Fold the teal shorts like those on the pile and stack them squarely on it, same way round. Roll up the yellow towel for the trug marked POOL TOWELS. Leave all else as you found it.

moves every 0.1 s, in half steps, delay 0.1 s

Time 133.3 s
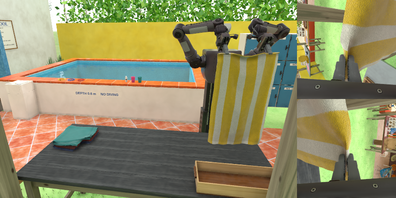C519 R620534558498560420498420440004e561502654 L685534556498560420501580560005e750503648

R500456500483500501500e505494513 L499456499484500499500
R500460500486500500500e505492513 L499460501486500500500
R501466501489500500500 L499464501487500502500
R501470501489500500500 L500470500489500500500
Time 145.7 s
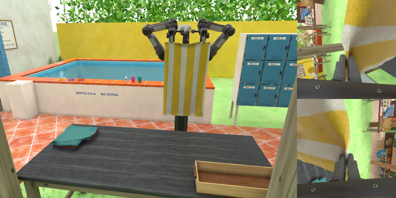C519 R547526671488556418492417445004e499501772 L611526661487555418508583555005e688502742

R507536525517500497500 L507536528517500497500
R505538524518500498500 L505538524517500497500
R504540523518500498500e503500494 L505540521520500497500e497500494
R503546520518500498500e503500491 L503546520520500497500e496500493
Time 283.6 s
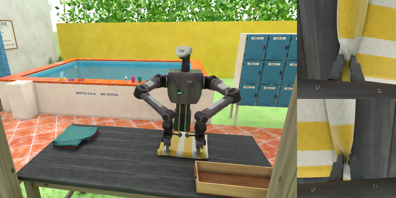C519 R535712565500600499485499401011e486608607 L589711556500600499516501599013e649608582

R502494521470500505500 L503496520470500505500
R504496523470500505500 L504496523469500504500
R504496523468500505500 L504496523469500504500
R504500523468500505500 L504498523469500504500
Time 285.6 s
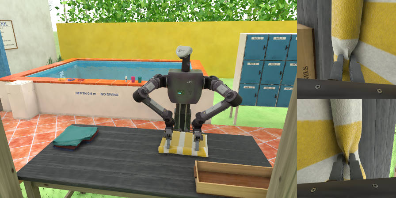C519 R538716581489568428489427433011e485615609 L592716572488568428511573567012e651614583

R500498500500500500515 L501496501500500500515
R500494500 L500494503
R500496506 L500496506
R502496516503500500500 L502494516
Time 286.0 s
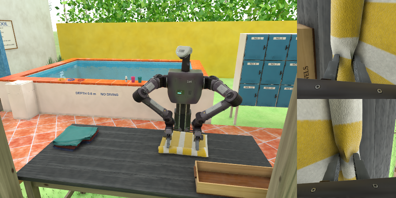C519 R538715581489568427489427433026e485615609 L592715572488568428511573567027e651614583

R505494524 L504494525503500500500
R507492528507500498500 L502492530507500498500
R504488525513500498503 L501488525510500498503
R505480518517500497500 L502482518516500498500
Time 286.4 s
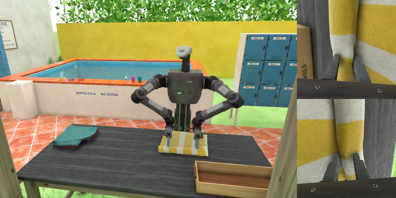C519 R539714586489571431489430430026e481618612 L593714577489571431511570570027e656618585

R503476511523500496506 L500476511523500496506
R500476503524500498500 L501476501525500496500
R498480496523500496503 L501478496524500495503
R498482490523500496500 L498480490523500496500
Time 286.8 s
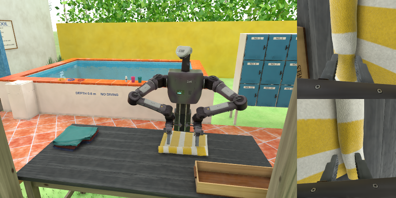C519 R539710587491582443487443419035e472626622 L593709579491582444513557581036e668626592

R497482489524500498503 L497484489523498496503
R498484490525500496500 L500486489524498495500
R498488490525500496503 L498488490525500496500
R498492490525500496500e505472486 L498492490525500496500e491472486
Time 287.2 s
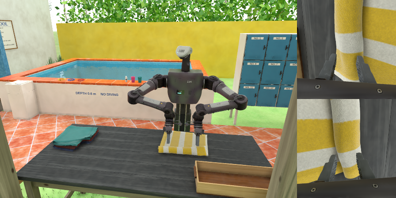C519 R538706585494591460486460410041e471624622 L593706576494591460514541590039e668624591

R500496489524500495503e509462478 L498496490524500495505e485464484
R500498486524500495500e512462478 L498498487524500495500e482464484
R500498486525500496500e516468480 L497498486525500496500e480468484
R497498486524500498500e516478482 L497498486524500498500e478468485
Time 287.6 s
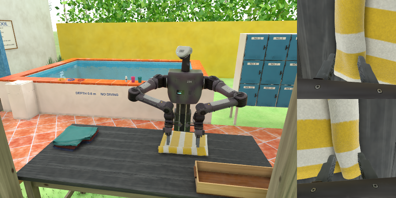C519 R538706581497598478485478404044e473617618 L592706573497597478515522596044e665618588

R498500487523500496504e516482482 L497500486523500496505e475470485
R497500486523500496500e519486482 L498500484523500496500e471482487
R498500484523500496500e523486481 L498500484523500496500e474496490
R498500484520500497500e528480476 L498500484521500498500e473492491
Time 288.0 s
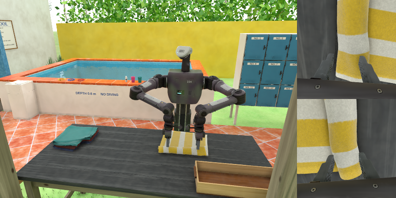C519 R537706578499600496485496401048e477612614 L592706569499600496515504599049e660612586

R500502486520500497504e530478476 L498502487520500497503e463482487
R500502486520500497500e533478476 L498502487518500498500e458476486
R498502487517500497500e535484478 L498502487517500497500e460484487
R498500493e522490485 L500500492510500498500e474492492
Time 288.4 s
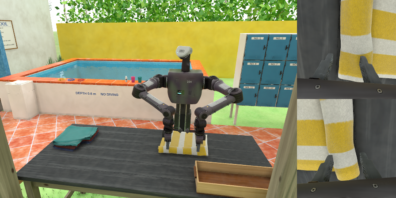C519 R537707574502599511485512402052e483608610 L591707566501599511515489598052e654608583

R499498499
hold
R500498503500500500500
hold
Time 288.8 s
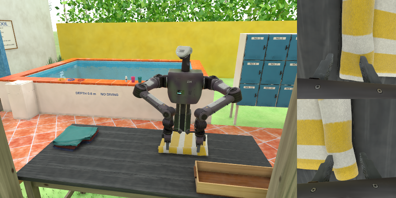C519 R537707573503599514485514402052e485606608 L591707565502599514515486598052e651607582

hold
hold
hold
R500506503506500500500 L502504507504500498500
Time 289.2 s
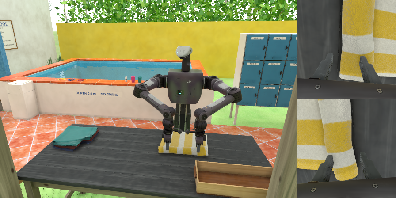C519 R537707573503599514485514402052e485606608 L591707565502599514515486598052e651607582

R499512501511500500497 L500510511510500498500e479500496
R500514500513500498500 L502514513513500498500
R500512500513500498500 L503514508510500498500
R500514503510500498500 L502516510507500498500
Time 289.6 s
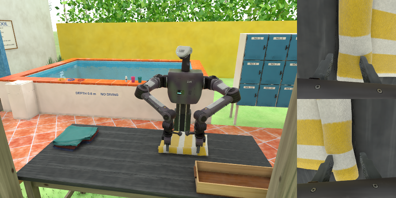C519 R537709573504598522485522404049e488608607 L591709567503598521515479597052e648607582

R502516504506500500500 L500514508506500500500
R499516504503500500500 L502516507
R500516503 L502516504
R500518503 L501518501
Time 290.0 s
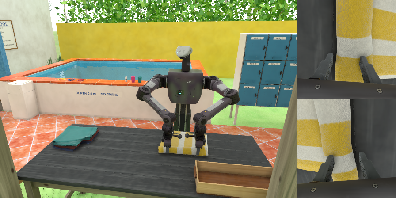C519 R536713573504596526485527405049e491610605 L591713568504597524515475596052e646610582

R500520503 L501520501
R501520501 L500522503
R501520501 L500520503
R499514501 L500514500
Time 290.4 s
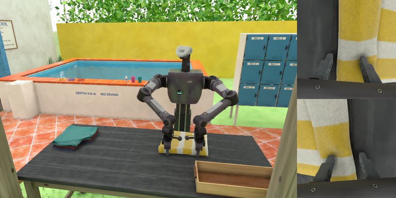C519 R537717573504596526485527405049e493613605 L591717568504597525515475596052e645612582

L501510499
R497506500499500501495 L501508499499500499495
hold
L499508499497500500500
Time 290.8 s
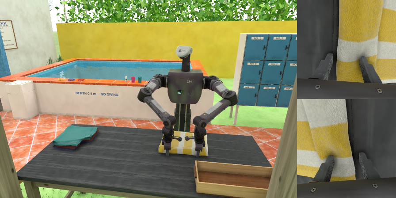C519 R537718573504596526485527405049e494614605 L592718568504597526515474595052e644613582

R497506503
R497506500499500501495 L501506499497500500495
R497506500
L500508497497500500496
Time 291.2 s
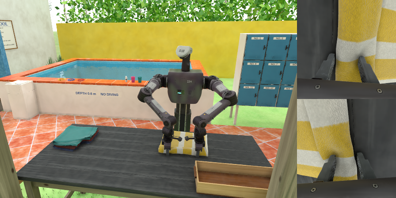C519 R537718574504596527485527405040e494614605 L592718568504596526515474595046e644613582

hold
R497506500497500500495 L500508500497498500495
R496506502503500500500 L501508501500498500500
R497506503508500500495 L502508504507500498495
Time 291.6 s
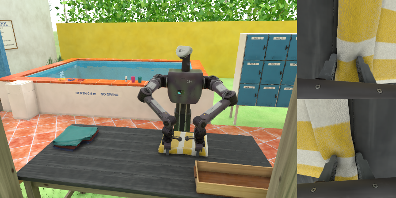C519 R537718574505596528485528405036e494614605 L592718568504596526515473595038e644613582

R499506504508500500500 L502508507510500498500
R497506506506500500495 L502506507510500498495
R499504507503500500500 L502504507
R497504509500500500495 L502504507500500500495
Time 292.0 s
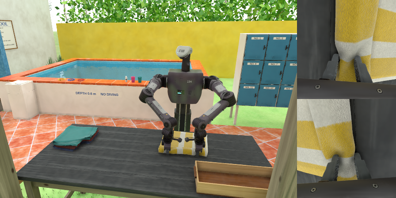C519 R537718574506594534486535407029e497615603 L592718569505594534514465593030e641614581

R499504510499500501500 L502504510
R499502510499500501495 L502502507497500500495
R499502510 L503502508
R499504510500500500495 L502504507499500499495
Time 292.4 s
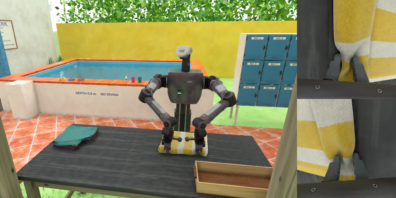C519 R537717575506594534486534407022e496614604 L592717570505594534515466593022e641614581

L502504507
R499504507501500501495 L503504506500500500495
hold
R497506506499500501495 L503506506500500500495
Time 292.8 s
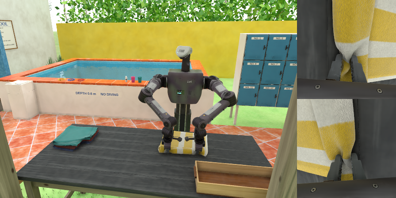C519 R537717576506594534485535407017e495614604 L592717570505594534515466593017e642614581

hold
hold
R494502492497498503500 L500504492496500499500
R494500478494498503495 L499500477493500499495
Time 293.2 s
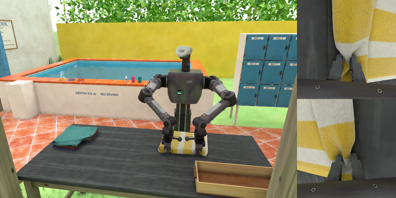C519 R537717575506594533485534407016e495614604 L592717570504594534515466593015e642614582

R492500468490500502500 L497498468489500500500
R490500461487500502500 L496500463487500502500
R490498458487500502500 L496500461487500502500
R492500459489500503496 L496500458487500502496e484492496
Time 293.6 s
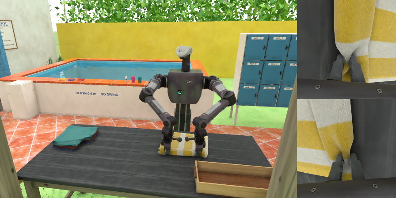C519 R536716568505596527486528405014e497613603 L590716563504596527515473595013e641613581

R492500459487500505505 L496498461487500502500
R492498459486500503500 L496498461486500500500
R493498463487500502500 L496500463489500500500
R493498469489500503500e511492500 L498498470489500500505
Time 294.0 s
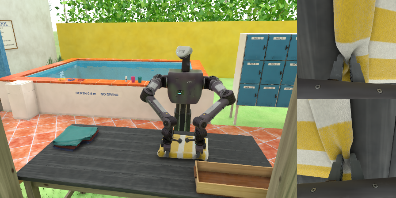C519 R535716559503598519485519403013e499613602 L589716555503598519516481597012e639611581

R494492483486500503505 L499492483484500502500
R497484497480500503500 L503486497479500502500
R499482507475500504500 L503482506475498504500
R500482511475500504500 L503482508475498504500
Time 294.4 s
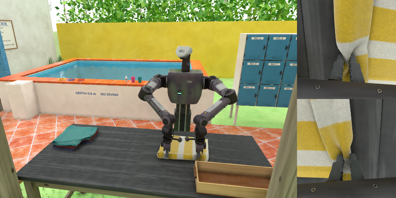C519 R534714556501600507485507401012e495610603 L589714552501600507516493599011e642609581

R500486514475500504500 L503486511475500504505
R502490513475500504500 L502488510475502504500
R502492516473500505505 L502492513473500505500
R502494518472500504500 L503496517472500504500
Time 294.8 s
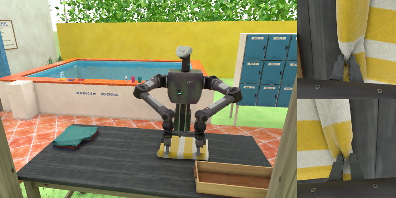C519 R534711558498599488485488402012e486607608 L589711553498599487515513598009e651606583

R504496523472500504500 L503496520472500504505
R502496527470500505500e483498512 L503496520470500505500e519498506
R504498528470500505500 L504498523470500505500e513500504
R505498527470500505500 L505498521470500505500
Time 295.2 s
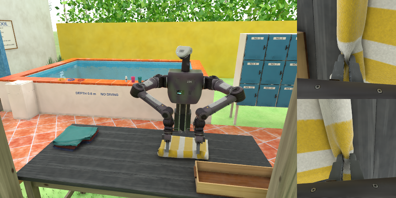C519 R535710563495594466486466407012e480607612 L590710557495594466514534593009e657606584

R504502525472500504500 L503502520472500504500
R504506525472500504500 L503506520472500504500
R504508525472500504500 L502508521473500505500
R504510525473500505500e505516494 L502510521473500505500
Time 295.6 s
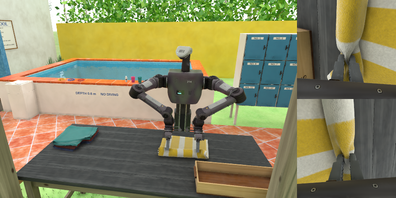C519 R536711569492584447487447416012e477609614 L590711562492584447513554583009e659609585

R504512525473500505500e514514491 L503512520475500504500
R504514523475500504500e521512489 L503514520475500504500
R505516521477500504500e528510482 L503516517477500504500
R502516518480500503500 L502516516480500503500
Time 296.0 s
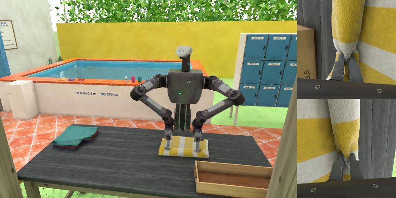C519 R537714574490572432489431429012e480612612 L591714566489572432511569572009e656612584

R500510511489500503500 L502512510487500502500
hold
hold
hold
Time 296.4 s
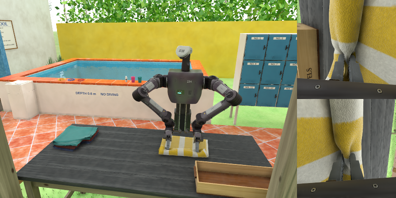C519 R537715576488567426490425434012e484614609 L591715567489566426510575565009e650613583

R500504503501500499510 L502506504503500500510
R500504503501500499518 L502508504503500500521
R500500500 L500504503
R499498499501500501519 L500498500501502499522
R498494496 L500496497
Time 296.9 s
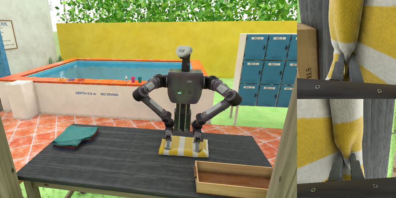C519 R537716576489567426489425434020e485613609 L591715567489566426509575565009e650613583

R500494497 L498494493503500500509
L499496499
R500496503 L500498503
R502496516 L502498516
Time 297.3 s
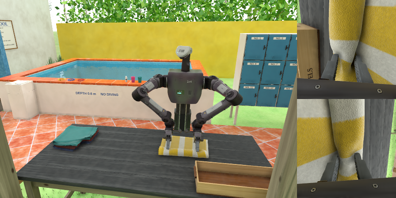C519 R537715575489567426490426434031e484613610 L591714567489567426510574566032e652613583

R505496527501500499500 L504498528
R505498532503500500500 L505498532503500500500
R505496532506500500503 L504496531506500500503
R507488531513500498500 L502486530513500498500
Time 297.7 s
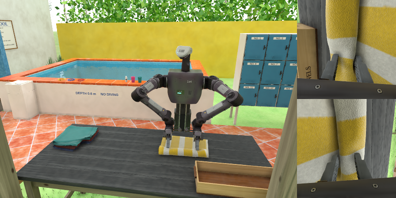C519 R537714580489568427489426433031e482615611 L592714571488568427510574567032e654615584

R507478525520500497506 L501476525520500497505
R503472514523500496500e451550558 L500474514523500496500
R500472503525500496507 L501474501525500496504
R498474493525500496500 L501472493525500496500
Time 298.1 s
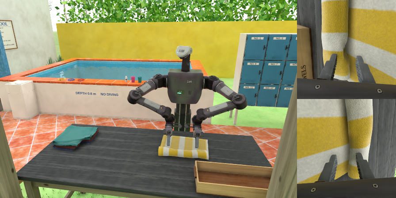C519 R539710585491577437488436424037e471624622 L592710576490577437512564576037e667624591

R497476489525500496500 L500474489524500495500
R497478489525500496500 L500478489525500493500e488482486
R498480490527500498504e508472480 L498480490527500495504e485464481
R498486490527500498500e511462477 L498486490527500495500e487460479
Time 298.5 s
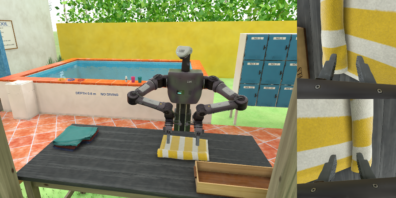C519 R538705583493588454486453413039e470625624 L593705574493588454514547587038e669625592

R500490489527500495500e511460477 L498492490527500495500e484460485
R498496487527500495500e512462478 L498498487528500496500e483462486
R498500484525500496504e516466477 L497500486525500496505e480466487
R498500484525500496500e519470477 L497500483525500496500e474468487
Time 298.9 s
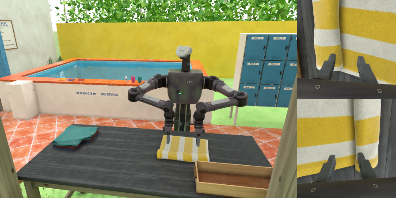C519 R537703580496596473485473405043e472617619 L592703571496596473515527595042e665616588

R498500484525500496500e522472477 L498500482525500496500e474470487
R498502482525500496500e523482478 L498500482525500496500e473482488
R497502480524500495504e529486475 L497502480523500496503e469496490
R497502480523500496500e532480475 L497504480523500496500e464492488
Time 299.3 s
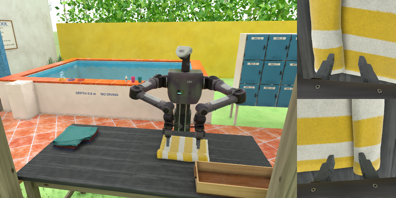C519 R537704575499600492485492401047e477611614 L591704567499600492515508599047e660610585

R498502479521500498500e537480472 L498504482523500496500e457486487
R499502480520500497500e540480475 L497502480520500497500e453482486
R497502483517500497500e539482476 L497500483517500497500e454484487
R498500490510500498500 L498498490510500498500e469488493
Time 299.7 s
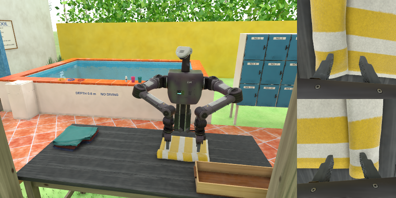C519 R536705571501600510485510402051e484607609 L591705562502600509515490598050e652607583

L500500500503500500503e487498496
R500498503 Le494500497
hold
hold
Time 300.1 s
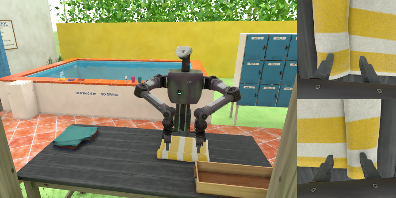C519 R536705569502599514485514402051e487605607 L590705560502599514515486598050e648605582

L501500501500500500503
hold
R500498503
hold
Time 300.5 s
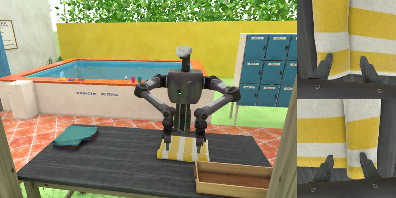C519 R536705569502599514485514402051e487605607 L590705560502599514515486598053e648605582

hold
hold
R495504476503500500500 L496504477500500500497
R491510451503500500496 L493510455503500500495
R493516446503500500500 L491516451
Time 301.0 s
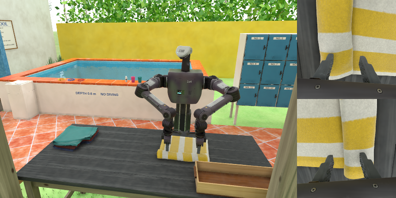C519 R535705565502599515485515402051e489605606 L590705557502599514515486598048e647605582

R494516453503500500495 L493516458503500500500
R495514468 L498514470503500500500
R497514480500500500500 L498514482
R498516493 L498516493
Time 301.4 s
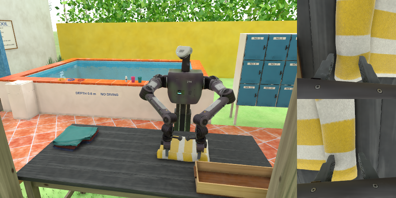C519 R534709555502599517485517403046e498608602 L588709548502598517515483597048e638608581

R500520500 L500520500
R499522501 L501522501
R500522503 L501522501
R500524503 L500524503
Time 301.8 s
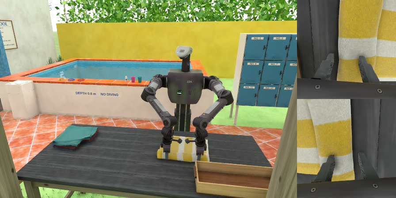C519 R534714554502599517485517403046e501611602 L588714547502599517515483597048e636611581

R500522503 L500524503
R500514503 L500514503
hold
hold
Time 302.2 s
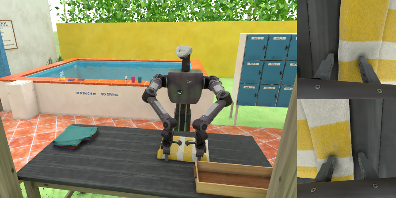C519 R534717555502598517485517403046e502614601 L588717547502598517515483597048e634614581

R500504503500500500494 L500504503500500500494
R500504503 L500504503
hold
hold
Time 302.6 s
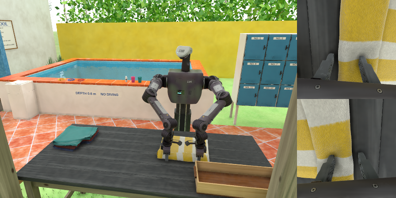C519 R534717555503598518485518403040e503614601 L588717547503598518515482597048e633614581

L500504500497500500496
hold
R499506501499500499494 L500504500497500500494
R500504503 L500504503
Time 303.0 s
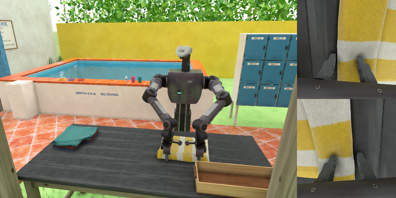C519 R534717555503598518485518403035e503614601 L588717548503598518515482597036e633614581

R499504504499502501494 L502502504500500500494
R500504506 L502502507
R500504506499500501494 L502504507497498500494
R500504508 L503502508
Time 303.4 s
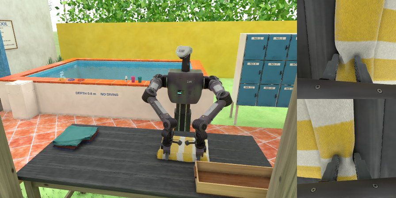C519 R534717556503598518485518403024e502614602 L588717548503598518515482597025e634614581

R500502508497500500494 L502502510499500501494
R500504511 L502504510
R499504510500500500494 L503502511500500500494
R499504510500500500500 L503502511
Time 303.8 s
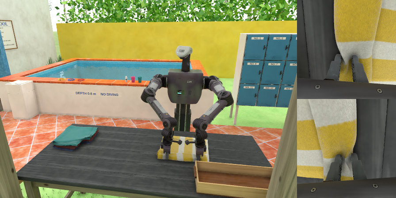C519 R534717557503598517485518403015e500613602 L588717549502599517515483597016e636613581

R500502508499500501495 L503504511501500499494
hold
R499504507500500500496 L502504507500500500496
hold
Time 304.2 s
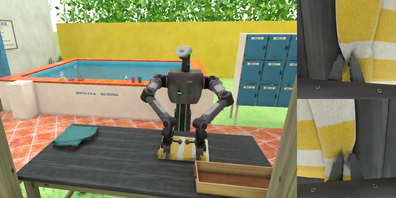C519 R534717557503599517485517403009e499613602 L588717550503598517515483597010e636613581

hold
hold
R497500500497500500497 L501498501497500500497
R497496492493500502500 L500494494494500500500
